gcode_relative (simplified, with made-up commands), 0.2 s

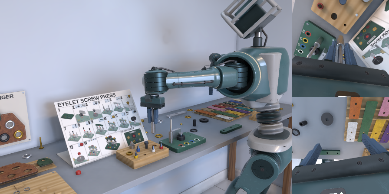R 351 -339 193, -1 -1 -100, 0 -100 1, 110. L 438 227 138, 0 0 -100, 99 12 0, 21. Base. Camera -272 1241 540, 58 -78 -22, -81 -59 -3

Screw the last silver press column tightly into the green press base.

T2 G91 G1 X-9.2 Y-44.9 Z3.9 A0.0 B0.0 C7.0 S0.3
